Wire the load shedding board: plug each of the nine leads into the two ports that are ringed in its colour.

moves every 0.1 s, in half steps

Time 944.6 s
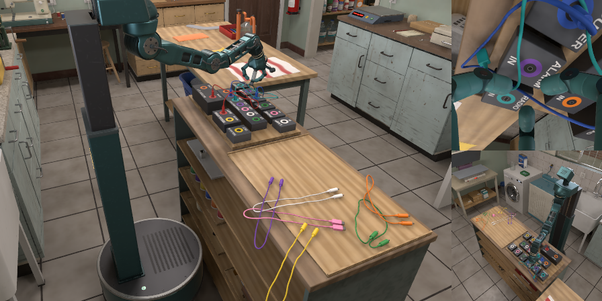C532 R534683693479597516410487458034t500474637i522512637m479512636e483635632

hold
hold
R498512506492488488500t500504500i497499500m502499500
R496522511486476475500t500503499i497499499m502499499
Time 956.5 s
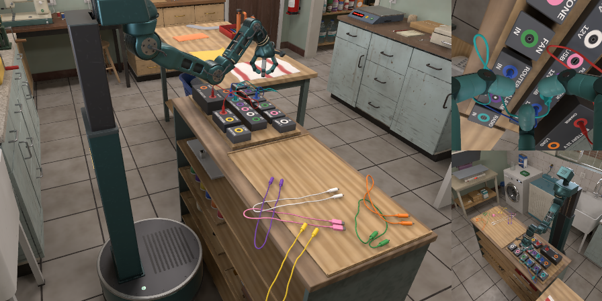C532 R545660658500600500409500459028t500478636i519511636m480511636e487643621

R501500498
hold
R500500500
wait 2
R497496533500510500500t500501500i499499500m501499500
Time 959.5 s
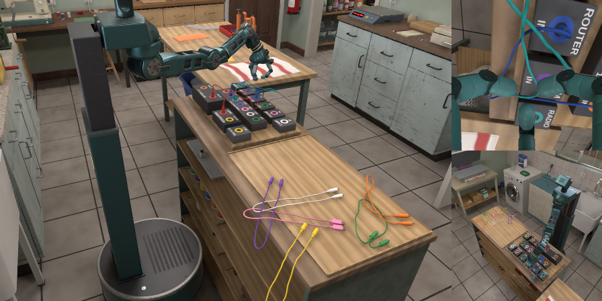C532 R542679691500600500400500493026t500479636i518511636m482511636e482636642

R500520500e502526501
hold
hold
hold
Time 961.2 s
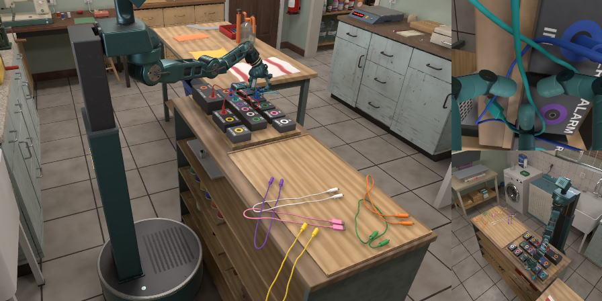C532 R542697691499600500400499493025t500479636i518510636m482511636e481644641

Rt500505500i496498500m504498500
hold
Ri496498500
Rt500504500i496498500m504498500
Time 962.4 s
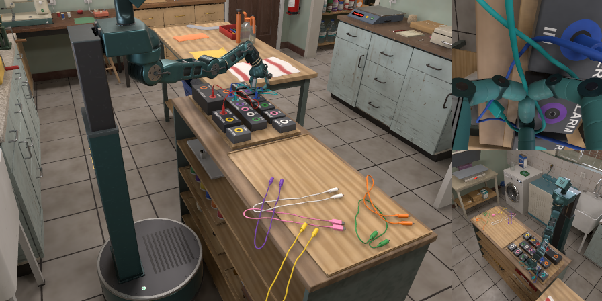C532 R542696691500600500400500493004t500491638i509505638m490506638e481644641

Rt500501499i498499499m502499499
Rt500507495i492495493m509495493
R501506498t500512491i486492487m515492487
Rt500515489i481489483m519489483
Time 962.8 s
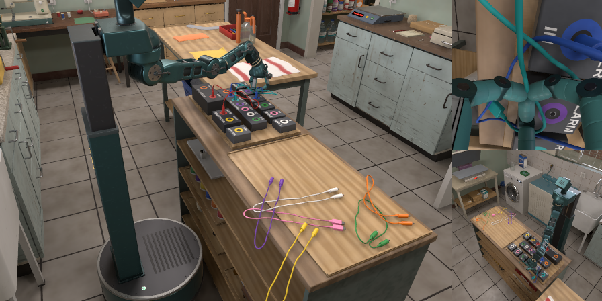C532 R542697692499600500400499493000t500494636i507504636m492505637e481645641

R501504498i482490484
Rt500511492i483490486m517490485
R500498500
R500490500
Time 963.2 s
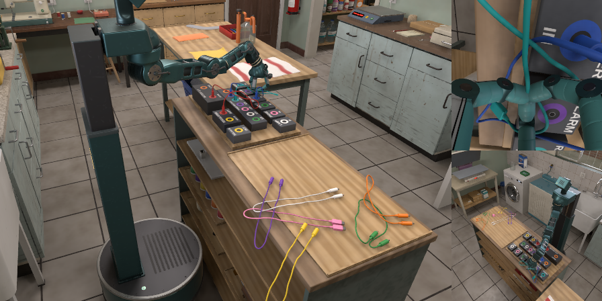C532 R542696691499600500400499493000t500495635i507504636m492505637e481644641

R500480500
R500468500
R496456499
R494448498
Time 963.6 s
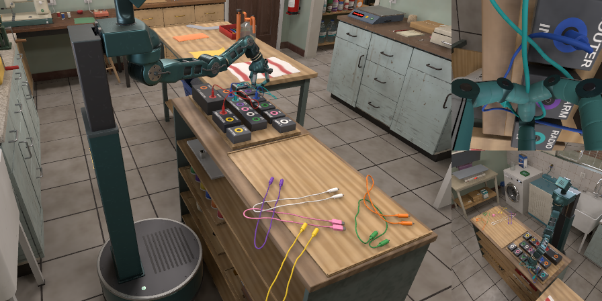C532 R542689691500600500400500493000t500495635i507504636m492505637e481643641

R493442497
R493436497
R494448498
R496474499
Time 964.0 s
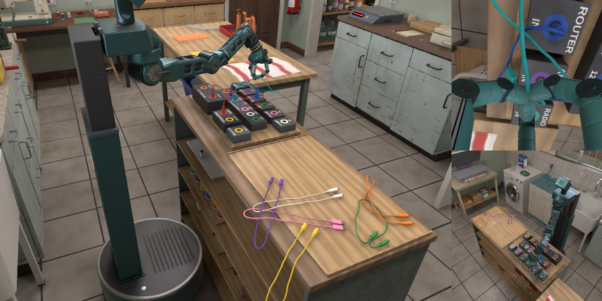C532 R540677691500600500400500493000t500495635i507504636m492505637e482640642

hold
hold
hold
hold
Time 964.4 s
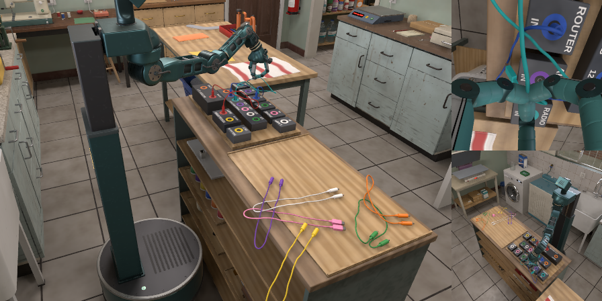C532 R540677691499600500400499493000t500495635i507504636m492505637e482639642

hold
R501496498
R500490500e500490500
R500480500e500480500
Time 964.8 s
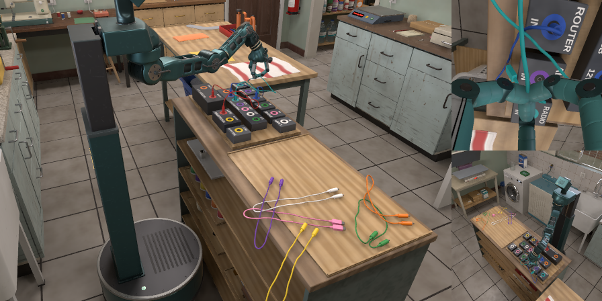C532 R540676691499600500400499493000t500495635i507504636m492505637e482638642

R500468500e500470500
R500458500e500462500
R500458500e500460500
R498464499e500464500
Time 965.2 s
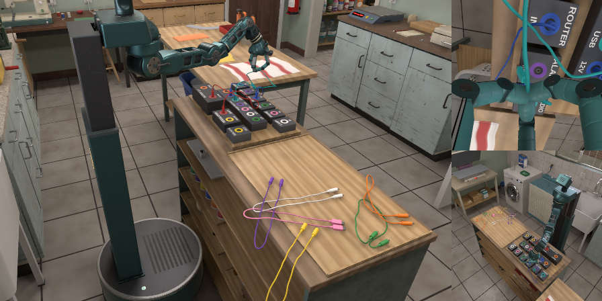C532 R540667691500600500400500493000t500495635i507504636m492505637e482631642

R498462499e500464500
R500462500e500464500
R500468500e500468500
R501470498e500470500
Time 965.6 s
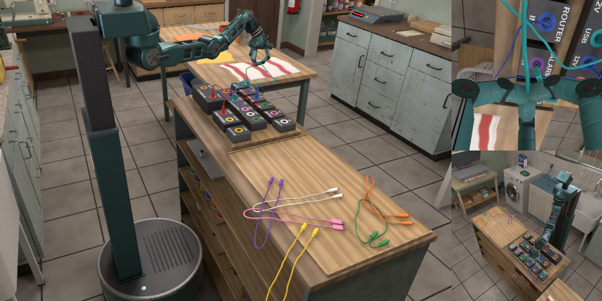C532 R540659691499600500400499493000t500495635i507504636m492505637e482623642

R500470500e501468498
R500466500e500464500
R500464500e500464500
R500466500e500466500
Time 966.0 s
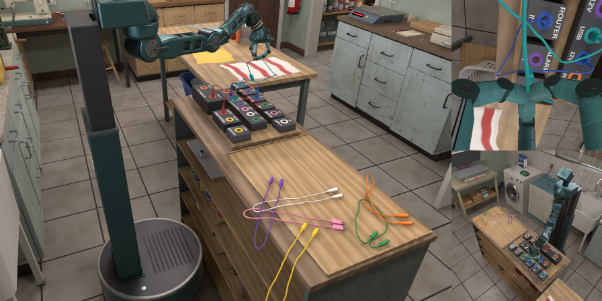C532 R540652691499600500400499493000t500495635i507504636m492505637e482615642

R500466500e498466499
R500462500e500462500
R500462500e501462498
R500462500e500462500
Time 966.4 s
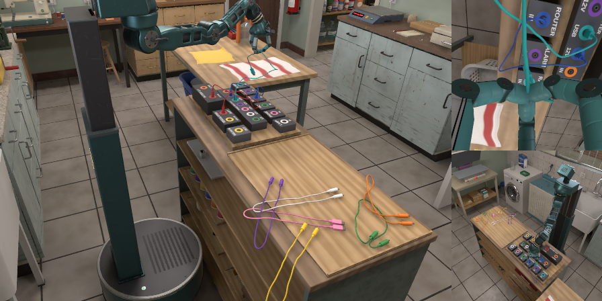C532 R540644691499600500400499493000t500495635i507504636m492505637e482607642

R500464500e499466497
R501464498e500466500
R501466498e501466498
R500464500e498464499
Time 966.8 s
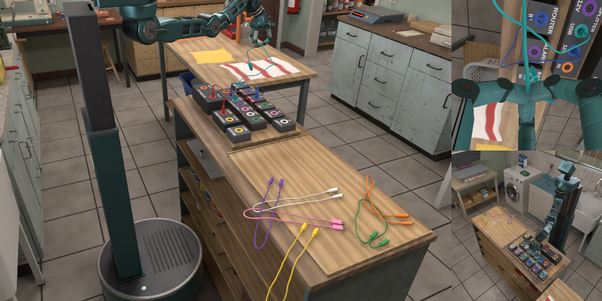C532 R540636690499600500400499493000t500495635i507504636m492505637e482600642

R500462500e497462501
R500462500e500462500
R498466499e500466500
R500476500e498472499
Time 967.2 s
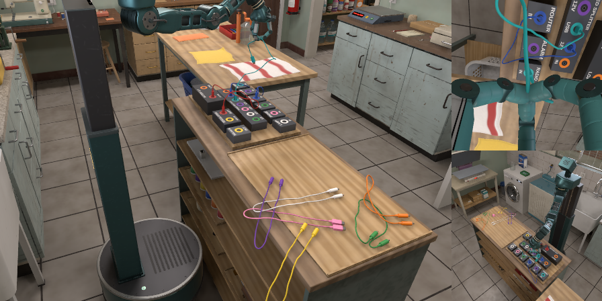C532 R540628690499600500400499493000t500495635i507504636m492505637e482592642

R500486500e498484499
R500496500
hold
hold
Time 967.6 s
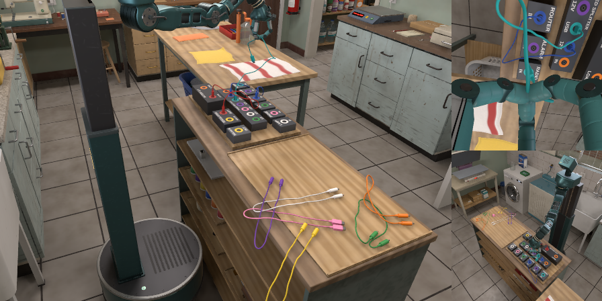C532 R540627691499600500400499493000t500495635i507504636m492505637e482590642

hold
hold
hold
hold
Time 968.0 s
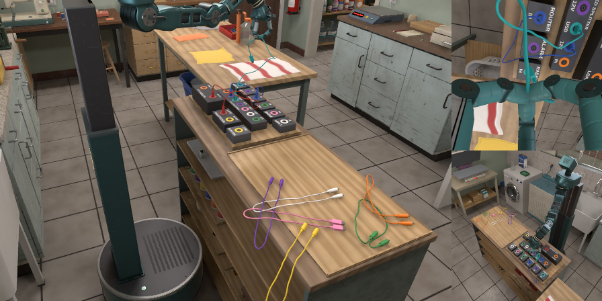C532 R540627691499600500400499493000t500495635i507504636m492505637e482589642

hold
hold
hold
hold
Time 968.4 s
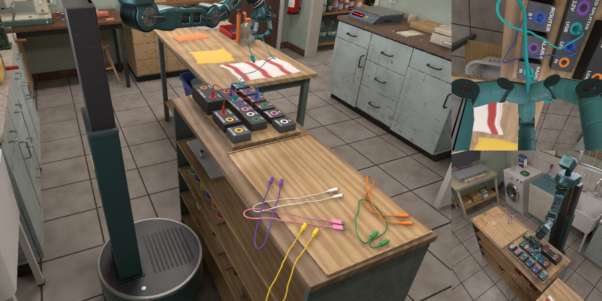C532 R540627691499600500400499493000t500495635i507504636m492505637e482589642

hold
hold
hold
hold
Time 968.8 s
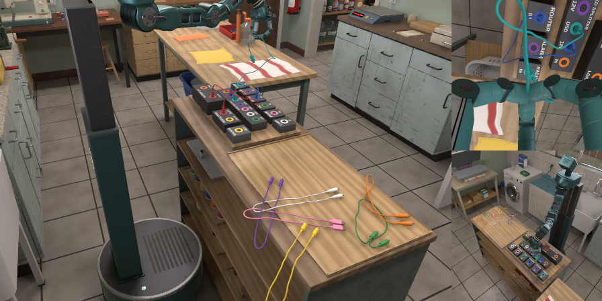C532 R540627691499600500400499493000t500495635i507504636m492505637e482589642

hold
hold
hold
hold
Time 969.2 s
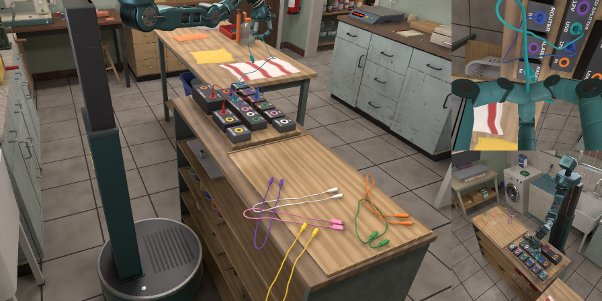C532 R540627691499600500400499493000t500495635i507504636m492505637e482589642

hold
hold
hold
hold
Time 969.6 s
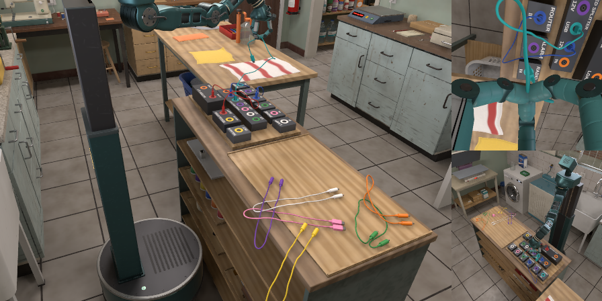C532 R540627691499600500400499493000t500495635i507504636m492505637e482589642

hold
hold
hold
hold
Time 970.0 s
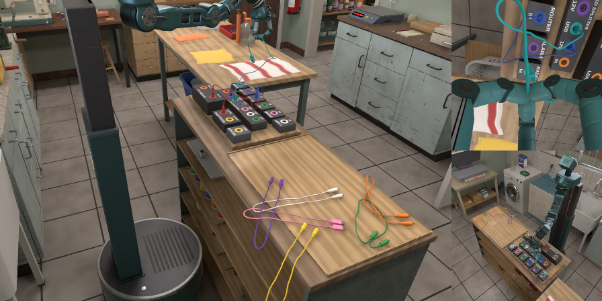C532 R540627691499600500400499493000t500495635i507504636m492505637e482589642

hold
hold
R503498482500506496500
R506496464500514489500
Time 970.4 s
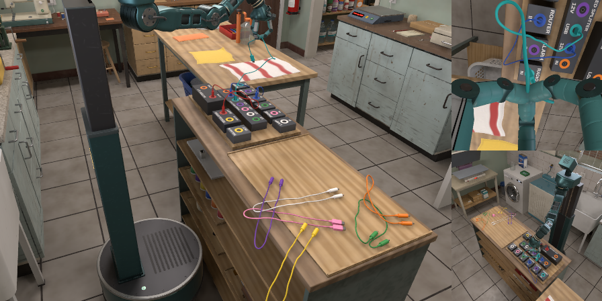C532 R541627689501600500400501494000t500495635i507504636m492505637e482592642

R507496449501520487500
R508494443501522487500
R508492436501524487500
R509492433501526487500
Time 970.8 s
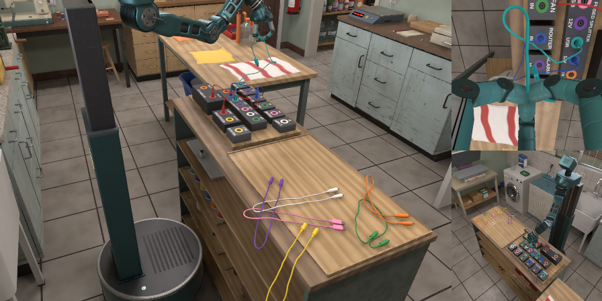C532 R543625675512599500402512513000t500495635i507504636m492505637e481605638

R510494426503528486500
R509496422504528484500
R509498418505530483500
R507498417505530483500
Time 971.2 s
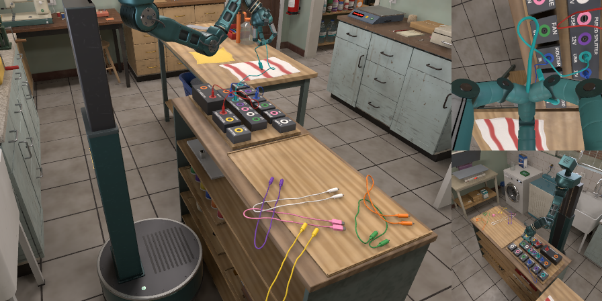C532 R545624658525597500409523535000t500495635i507504636m492505637e480616631

R504502413507532481500
R500506412509532482500
R500508414509530482500
R499510416509530482500
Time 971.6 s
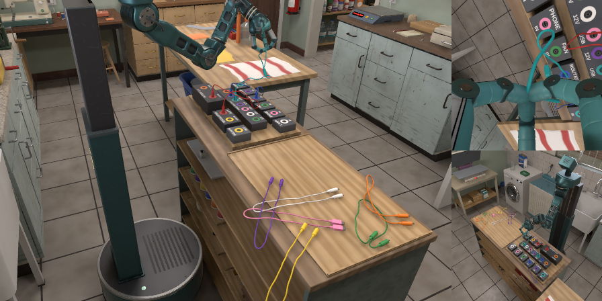C532 R546626639538592500424531557000t500495635i507504636m492505637e478627623

R498514418511530483500
R498518419512530481500
R499526420514528482500
R502530425513526484500
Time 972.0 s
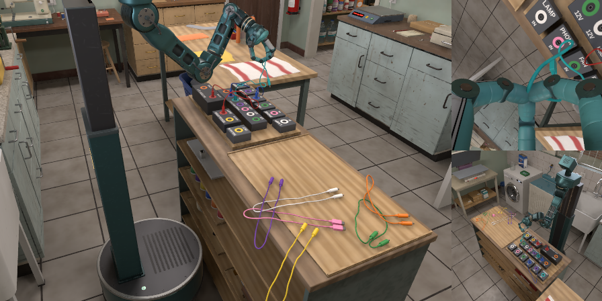C532 R546630621551586500443534575000t500495635i507504636m492505637e474637613

R501534434512524485500
R499536442512524485500
R502536447512522485500
R501534453511518487500
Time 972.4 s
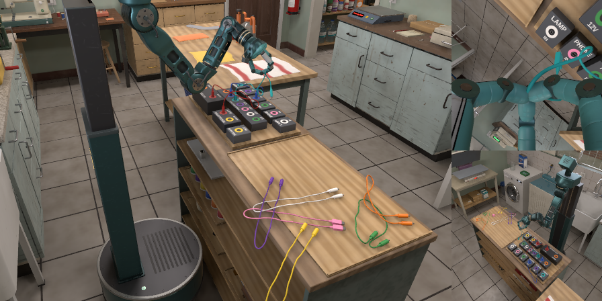C532 R546638608560580499461531587000t500495635i507504636m492505637e468646603

R501532460511514489500
R501526466510512491500
R499514480507508494500
R500504494
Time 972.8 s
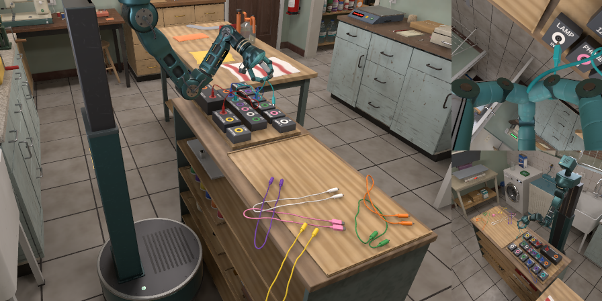C532 R546642602564577499469527591000t500495635i507504636m492505637e463650598

hold
hold
hold
hold
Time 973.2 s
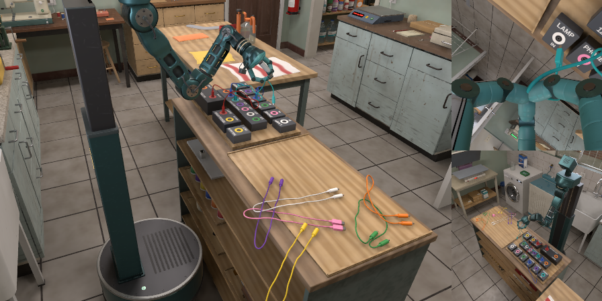C532 R547642602564576499469528591000t500495635i507504636m492505637e463650598

hold
hold
hold
hold
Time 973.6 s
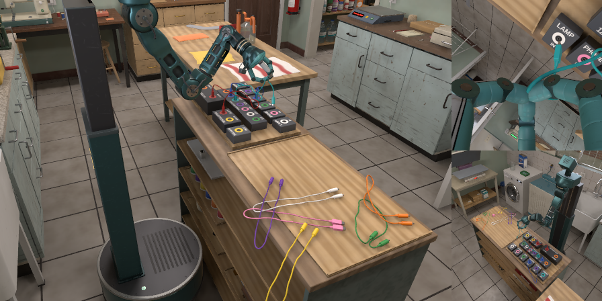C532 R547642602564577499469528591000t500495635i507504636m492505637e463650598

hold
hold
hold
hold
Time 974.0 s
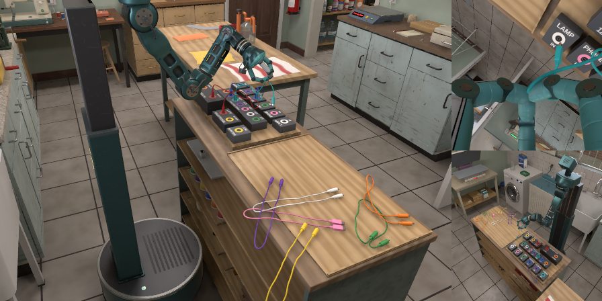C532 R547642602564577499469528591000t500495635i507504636m492505637e463650598

hold
hold
hold
hold
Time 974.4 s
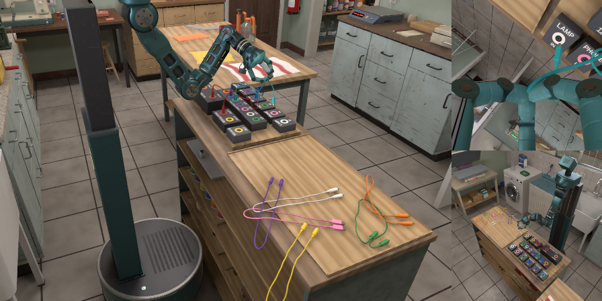C532 R547642602564577499469528591000t500495635i507504636m492505637e463650598

hold
hold
hold
hold
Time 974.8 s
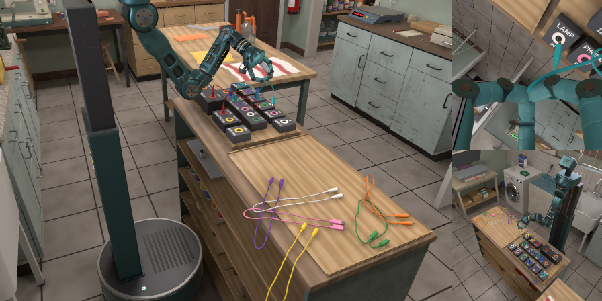C532 R547642602564577499469528591000t500495635i507504636m492505637e463650598

hold
hold
hold
hold
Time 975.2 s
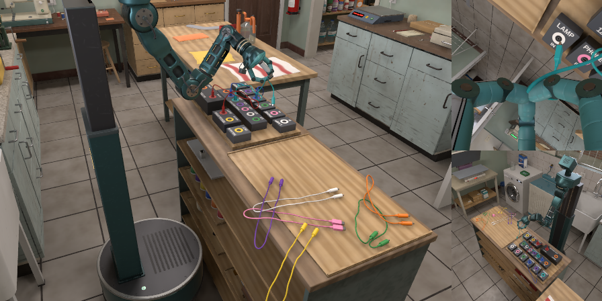C532 R547642602564577499469528591000t500495635i507504636m492505637e463650598

hold
hold
hold
hold
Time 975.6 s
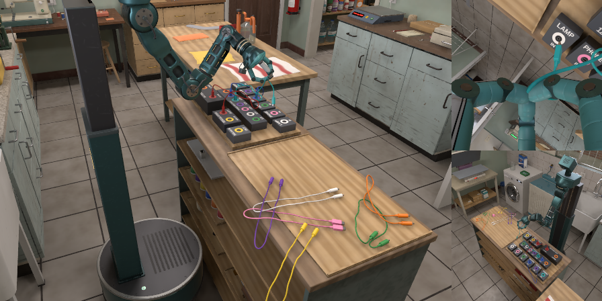C532 R547642602564577499469528591000t500495635i507504636m492505637e463650598

hold
hold
hold
hold
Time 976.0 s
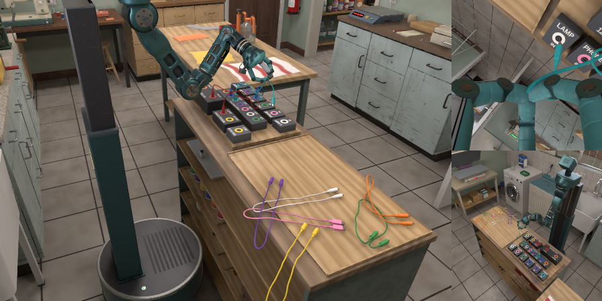C532 R547642602564577499469528591000t500495635i507504636m492505637e463650598

hold
R502516484501498503500
R506532468502496505500
R511538461502496507500
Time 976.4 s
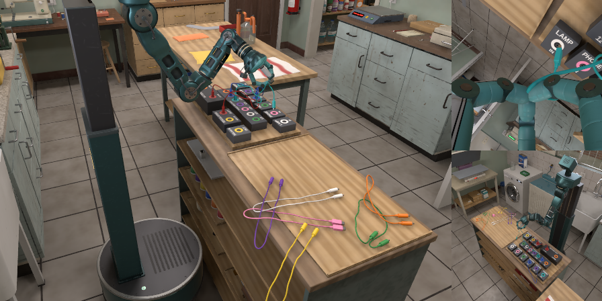C532 R547646599563578500467526591000t500495635i507504636m492505637e462651595

R510538463502496507500
R508542469502496505500
R506544474500494504500
R505548483500494506500
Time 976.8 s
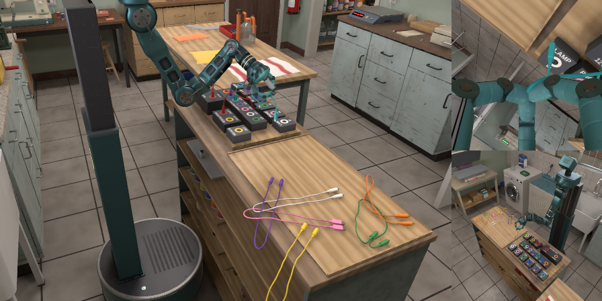C532 R549656592558581504462524589000t500495635i507504636m492505637e459654589

R502550490500496506500
R492550493500496506500
R483548489502496507500
R471538482502496505500
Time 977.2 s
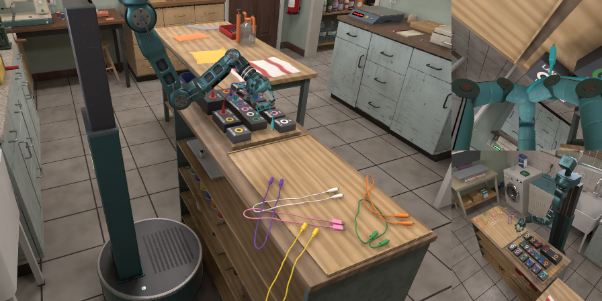C532 R547667589554584506458521588000t500495635i507504636m492505637e454656586

R459530477500496504500
R456524476500496506500
R458522477500496506500
R459526477500496506500
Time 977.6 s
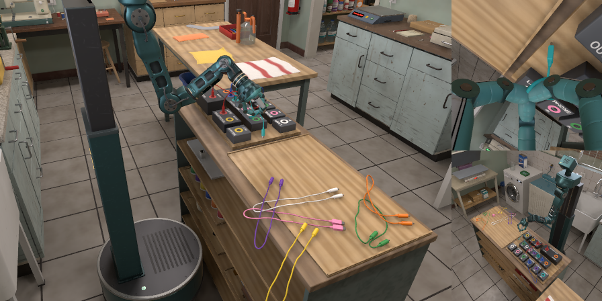C532 R537673584550586508454519587000t500495635i507504636m492505637e445659583

R462530476500494506500
R466532478500494506500
R466534478500496506500
R469538479500496506500
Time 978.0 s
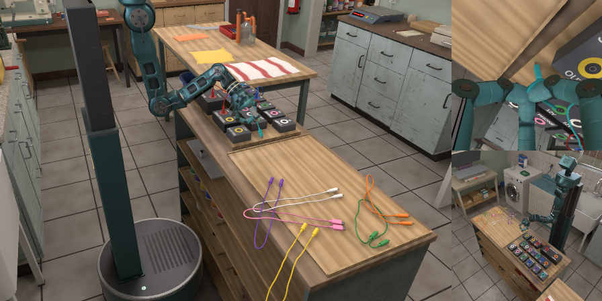C532 R529680579546588509450517585000t500495635i507504636m492505637e436660580

R473542481499496508500
R481546484499496508500
R486546486500496506500
R492530493
